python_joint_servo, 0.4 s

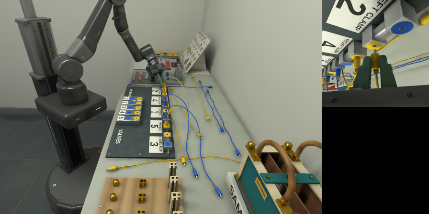R joints -75 49 101 -63 52 139, 364 416 72, 68 -18 -71, 25 97 -1, 12. Torso joints 490. Camera 946 -493 570, -46 71 -53, 82 56 4
arm.servo_j([-1.310, 0.848, 1.760, -1.094, 0.910, 2.431])
arm.gripper.move(0.012)
torso.move(0.490)

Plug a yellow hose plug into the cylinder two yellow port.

arm.servo_j([-1.309, 0.855, 1.767, -1.112, 0.905, 2.456])
arm.gripper.move(0.000)
